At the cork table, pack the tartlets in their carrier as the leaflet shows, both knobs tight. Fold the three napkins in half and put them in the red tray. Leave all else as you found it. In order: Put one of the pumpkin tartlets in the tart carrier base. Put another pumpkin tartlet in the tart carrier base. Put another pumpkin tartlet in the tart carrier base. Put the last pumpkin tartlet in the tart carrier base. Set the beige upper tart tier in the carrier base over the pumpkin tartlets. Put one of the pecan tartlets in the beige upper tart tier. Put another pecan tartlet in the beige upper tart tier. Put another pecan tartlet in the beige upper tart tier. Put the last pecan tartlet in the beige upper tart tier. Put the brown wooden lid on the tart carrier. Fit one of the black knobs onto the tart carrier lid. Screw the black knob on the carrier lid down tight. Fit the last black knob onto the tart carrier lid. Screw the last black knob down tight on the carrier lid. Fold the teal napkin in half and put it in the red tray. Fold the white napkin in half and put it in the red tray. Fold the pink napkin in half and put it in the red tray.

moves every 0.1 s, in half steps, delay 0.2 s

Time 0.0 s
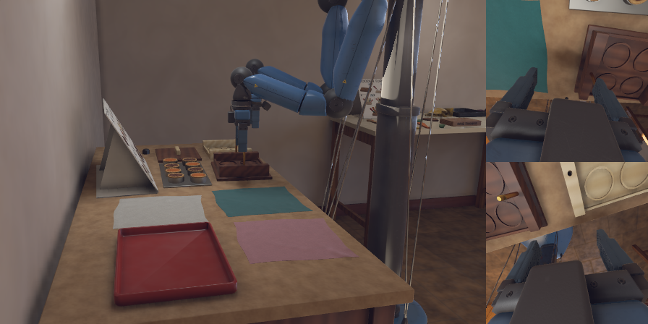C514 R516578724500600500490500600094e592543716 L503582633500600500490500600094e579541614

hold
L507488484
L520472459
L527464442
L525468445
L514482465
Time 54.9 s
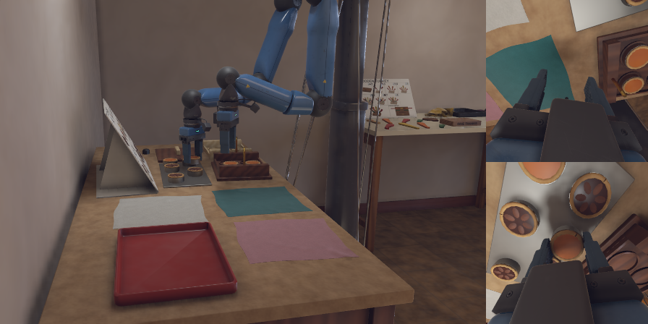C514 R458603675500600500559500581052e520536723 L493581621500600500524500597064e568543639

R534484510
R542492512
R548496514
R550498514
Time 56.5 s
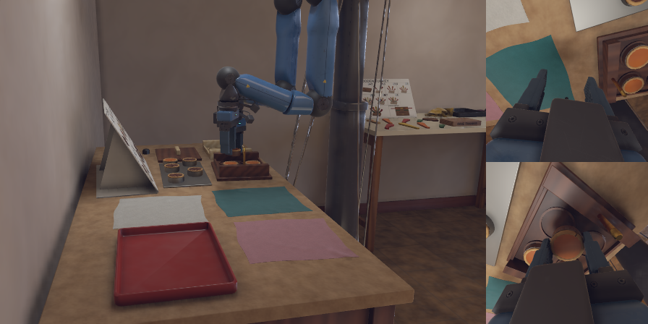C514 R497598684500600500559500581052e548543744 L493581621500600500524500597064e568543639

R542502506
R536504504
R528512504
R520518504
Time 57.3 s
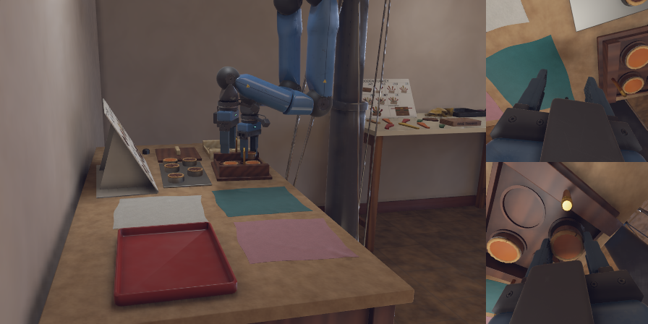C514 R511602687500600500559500581052e554543753 L493581621500600500524500597064e568543639

R500504500
hold
hold
R500502500
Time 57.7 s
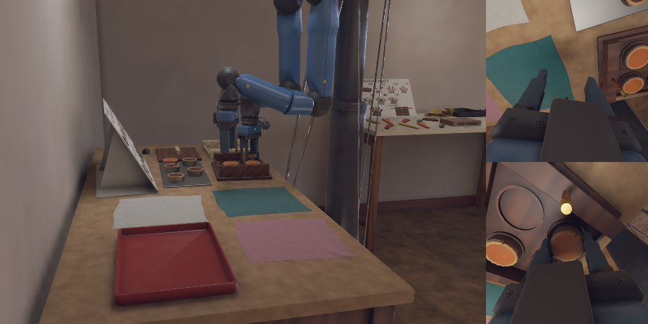C514 R511604686500600500559500581052e554543754 L493581621500600500524500597064e568543639

R500504498
R500506498
R498506500
R498506500
R500506498
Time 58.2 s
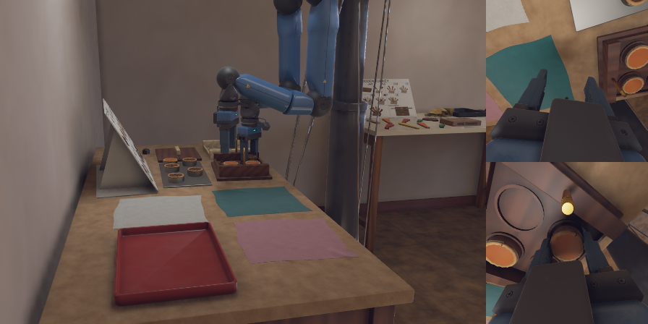C514 R511605686500600500559500581052e554543753 L493581621500600500524500597064e568543639

hold
R500500500500500502500
hold
hold
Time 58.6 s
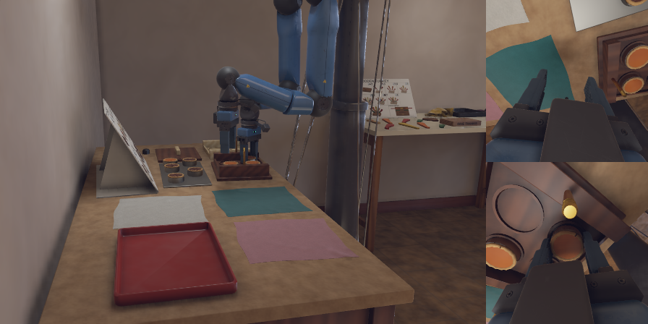C514 R511606686500600500559500581052e554543753 L493581621500600500524500597064e568543639

R500500500500500500512
hold
hold
hold
hold
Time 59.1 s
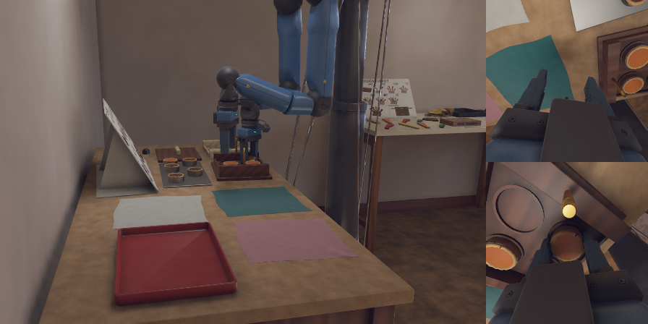C514 R511606686499600500559500581052e554543753 L493581621500600500524500597064e568543639

hold
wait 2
R500484502
R500470502
R496456500
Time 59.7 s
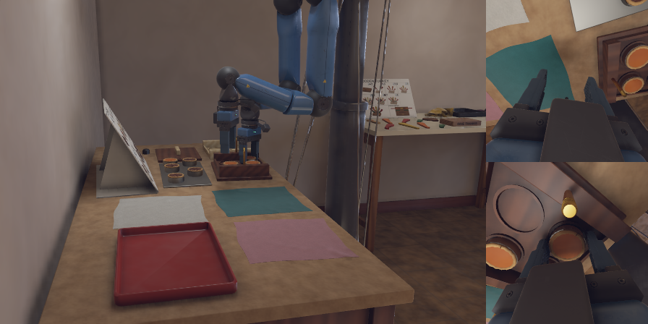C514 R511606686499600500559500581064e554543753 L493581621500600500524500597064e568543639

R486450498
R458460494
R428476491 L500500500
R412488489
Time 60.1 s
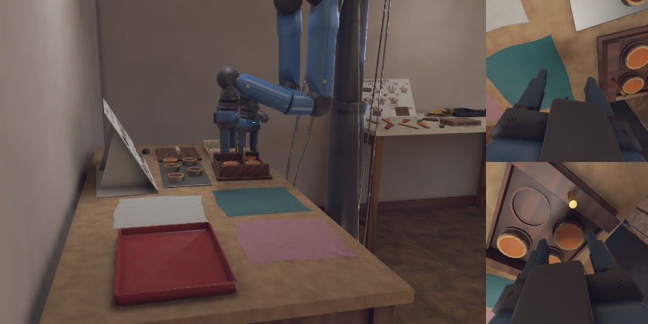C514 R508596686499600500559501581064e554543753 L493581621500600500524500597064e568543639

R406494487
R406496491
R406496495500500500500
R408498503
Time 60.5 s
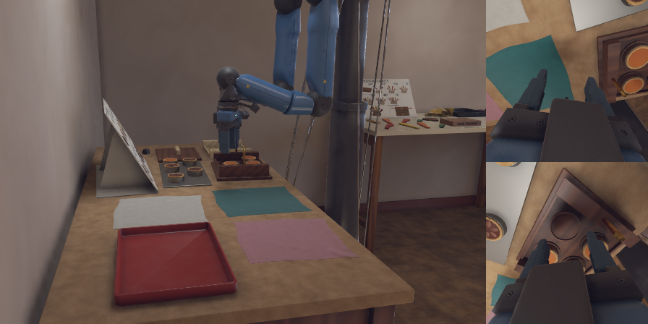C514 R489594683500600500559500581064e546543742 L493581621500600500524500597064e568543639

R408500511
R406502515
R406502517
R406500517
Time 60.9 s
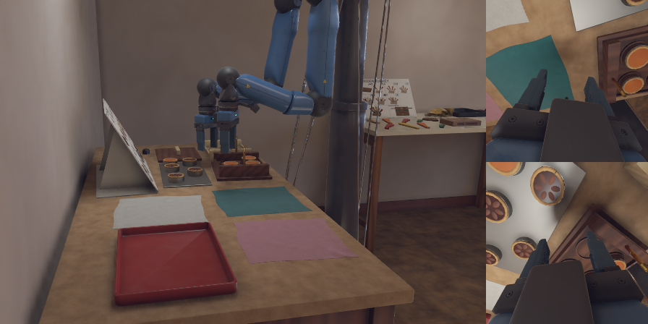C514 R468594684500600500559500581064e533541733 L493581621500600500524500597064e568543639

R408500515
R410502515
R416504515
R432514513
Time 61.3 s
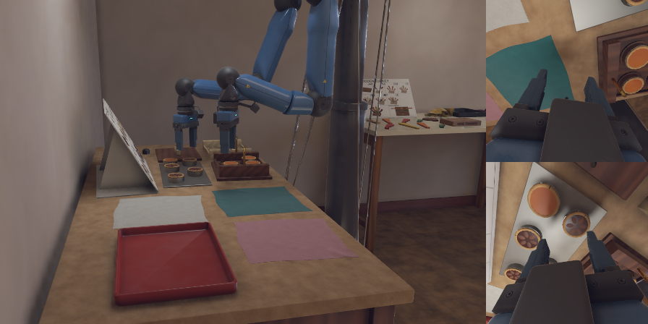C514 R448595688500600500559500581064e519536728 L493581621500600500524500597064e568543639

R452528508
R476534504
R492530500
R500516500
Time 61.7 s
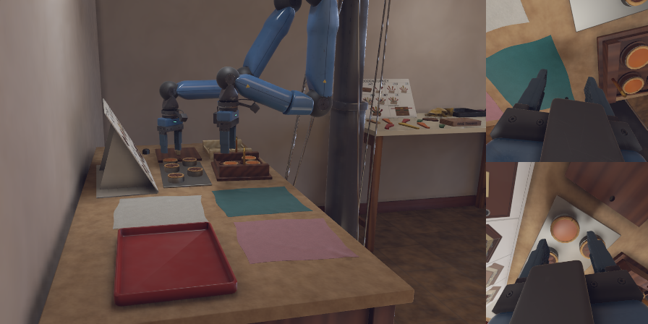C514 R434599690500600500559500581064e506530725 L493581621500600500524500597064e568543639

R502504500
hold
hold
R500510500
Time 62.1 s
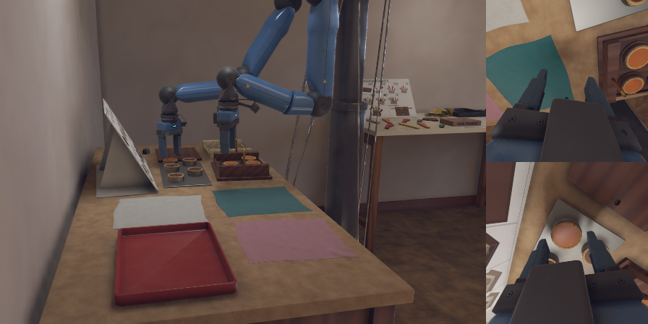C514 R434602690500600500559500581064e505529724 L493581621500600500524500597064e568543639

R500520500
R500524500
R500526498
R500526498
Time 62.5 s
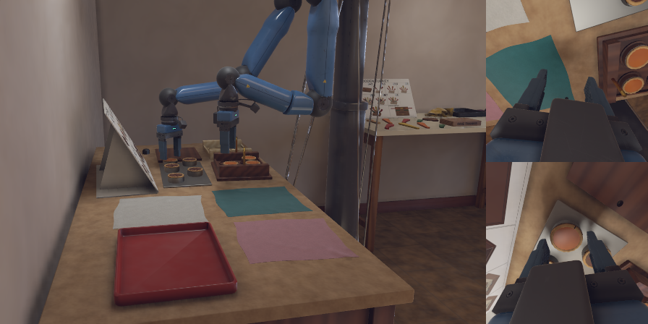C514 R434605690500600500559500581064e504528724 L493581621500600500524500597064e568543639

R500520500
R500512500
hold
hold
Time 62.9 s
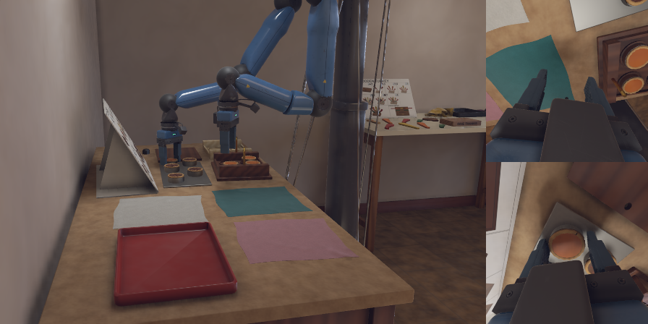C514 R434610690500600500559500581064e503527723 L493581621500600500524500597064e568543639

hold
R500498502500500498497
hold
R500500500
hold
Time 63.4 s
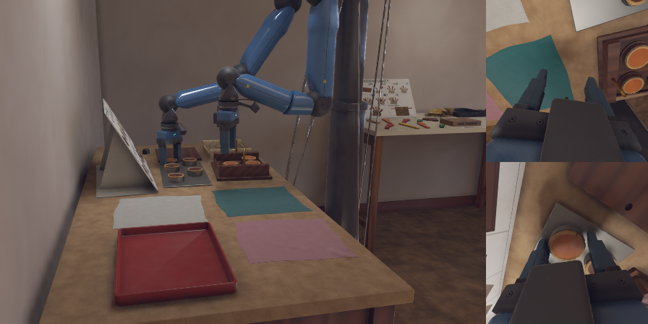C514 R434610690501600500559500581064e502527723 L493581621500600500524500597064e568543639

R500498500500500502497
R500498500
R502500500500500500497
hold
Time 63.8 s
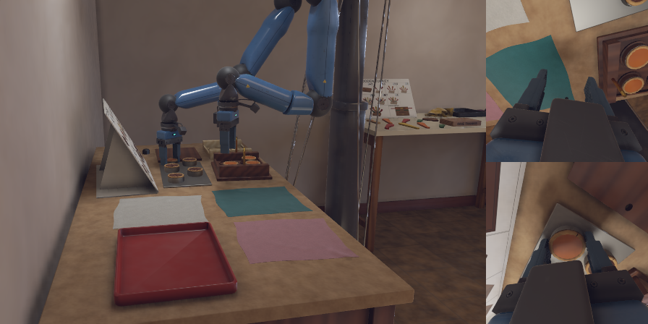C514 R434610690500600500559500581058e502527723 L493581621500600500524500597064e568543639

hold
hold
R500500500500500500497
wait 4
R500500500500500500497
hold
hold
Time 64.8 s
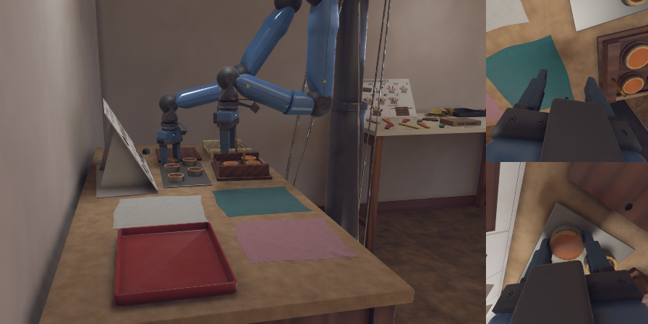C514 R434610690500600500559500581054e502527723 L493581621500600500524500597064e568543639

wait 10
R500500500500500500497
R500500500500500500496
R500500500500500500508
hold
hold
hold
R500500500502500500508
hold
hold
R500496500
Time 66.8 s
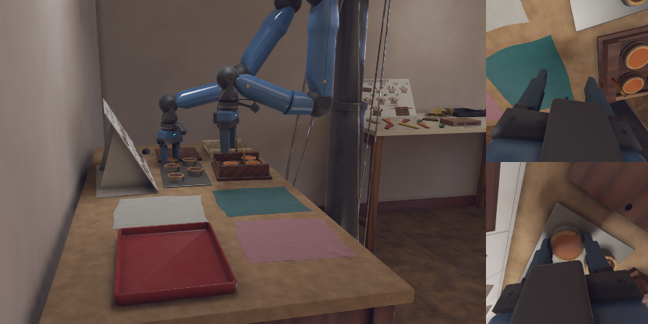C514 R434610690500600501559500581052e502527723 L493581621500600500524500597064e568543639

R500492500
R500488500
R500486500
R500482500
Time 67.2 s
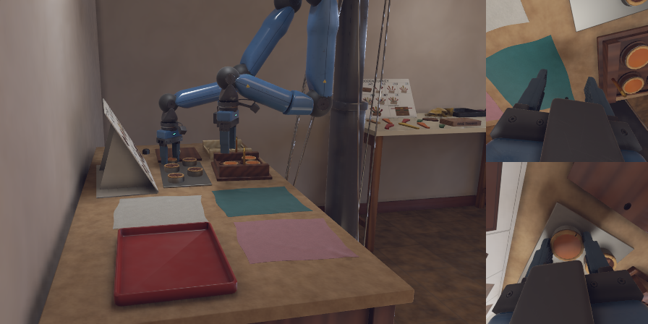C514 R434610690500600501559499581052e502527723 L493581621500600500524500597064e568543639

R502478500
R502472500
R502470500
R510470498
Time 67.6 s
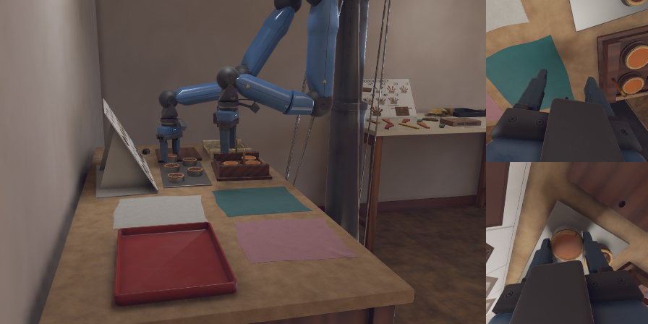C514 R434606690500600501559500581052e504528723 L493581621500600500524500597064e568543639

R520472496
R530482492
R540490490
R546496490
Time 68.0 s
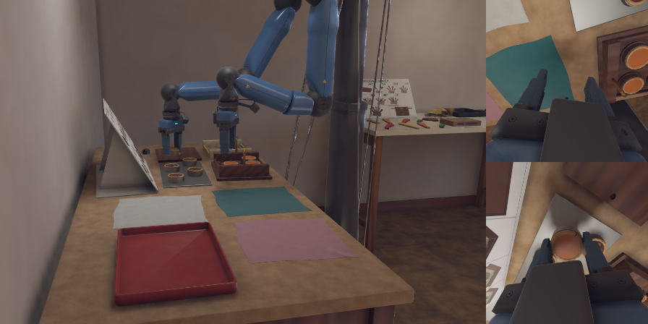C514 R437599689500600500559500581052e507530724 L493581621500600500524500597064e568543639

R550500488
R550500488498500498500
R550498488
R550498488
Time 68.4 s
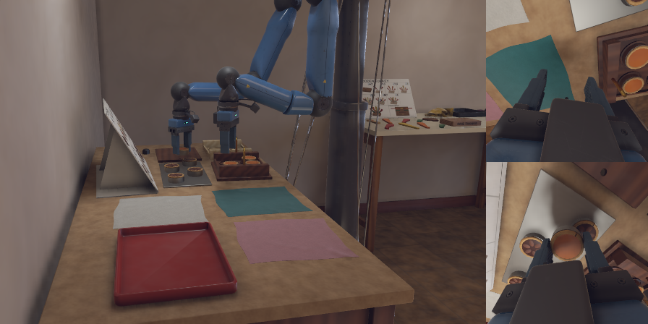C514 R447598687500600500559500581052e515534726 L493581621500600500524500597064e568543639

R550500488
R550500488
R550498488
R550498488
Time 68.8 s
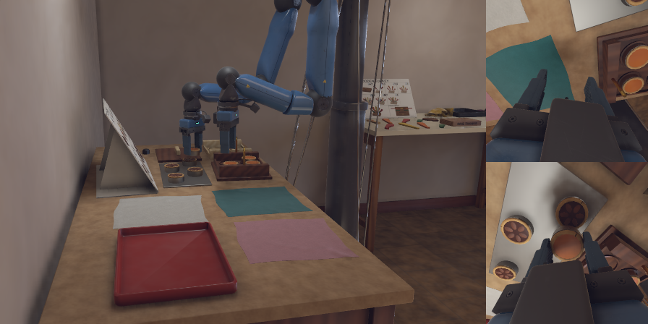C514 R458598684500600500559500581052e523538728 L493581621500600500524500597064e568543639

R550500490
R552500496
R552500500
R552500502
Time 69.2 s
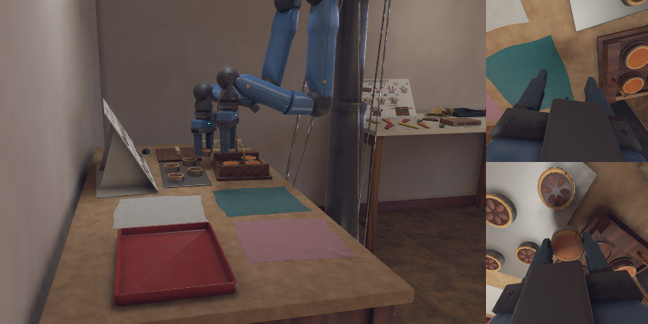C514 R469598682500600500559500581052e530540731 L493581621500600500524500597064e568543639

R550500504
R548500504
R546500504
R540502504
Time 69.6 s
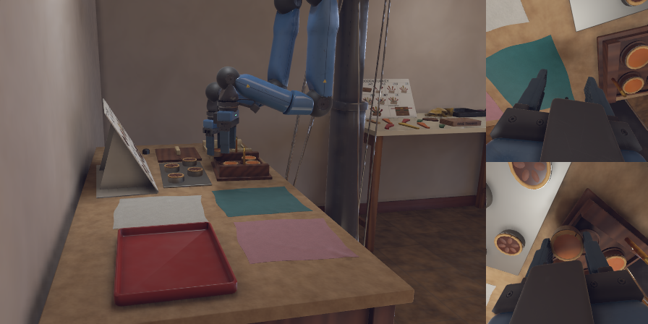C514 R480598682500600500559500581052e538542736 L493581621500600500524500597064e568543639

R534506504
R526512502
R518516502
R512518502
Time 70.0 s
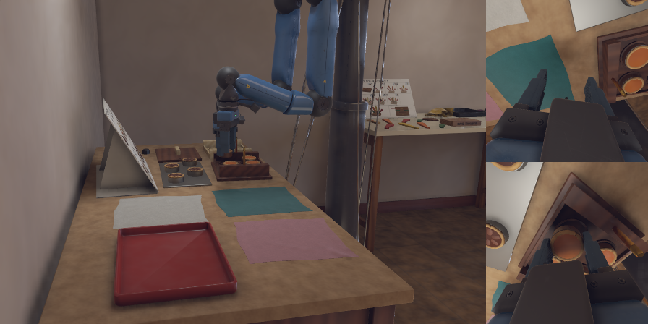C514 R489599683501600500559500581052e544543740 L493581621500600500524500597064e568543639

R504518500
R500514500
R500510500
hold
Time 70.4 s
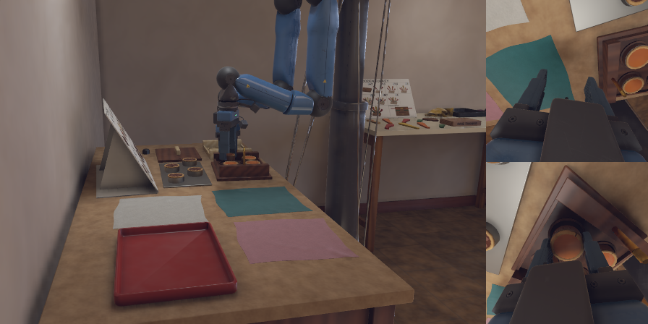C514 R491603683501600500559500581052e545543741 L493581621500600500524500597064e568543639

hold
hold
R500502500
R500504500
R500506500500500502500
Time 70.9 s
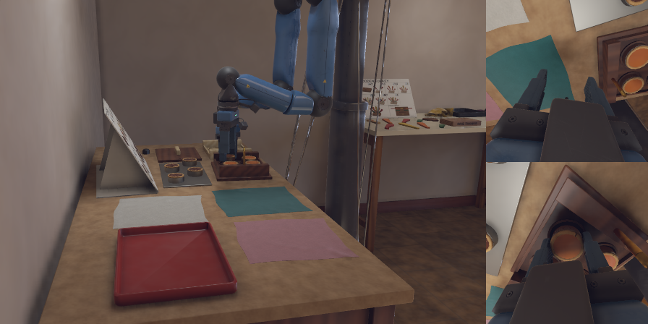C514 R491604683501600500559500581052e545543741 L493581621500600500524500597064e568543639

R500506502
R500506502
R500504500
R500502500
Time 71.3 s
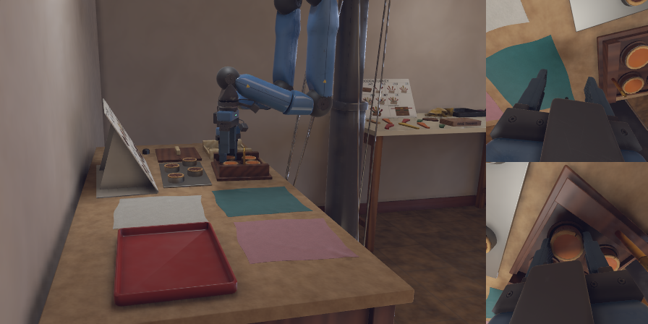C514 R491605683500600500559500581052e545543741 L493581621500600500524500597064e568543639

hold
R500500500
hold
R500500500500502500512
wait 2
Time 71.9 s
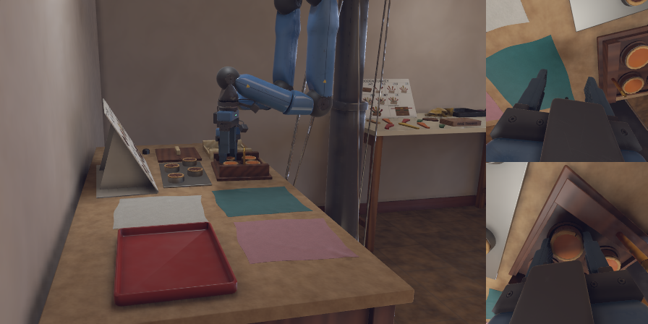C514 R490606683500600500559500581052e545543741 L493581621500600500524500597064e568543639

hold
hold
hold
hold
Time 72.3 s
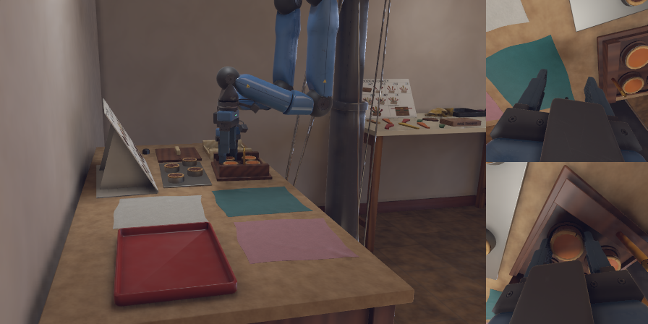C514 R490606683500600500560500580062e545543741 L493581621500600500524500597064e568543639

hold
R500494500 L502500504500498500497
R500488500 L502500508500496500496
R500482500 L502498512500496500500
R502478500 L504498516500494500500
R500472500 L506498520500492500497
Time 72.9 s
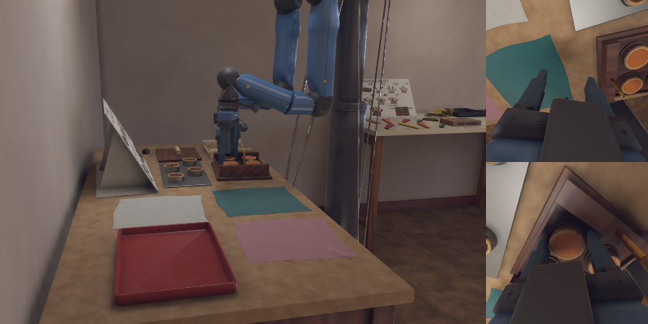C514 R490605683500600500560500580064e545543741 L493582622500600500523500597064e568543639

R500468500 L506498522500490500500
R500464500 L508498524500490500497
R500462500 L508498526500490500500
R500462498 L508498526502490500497
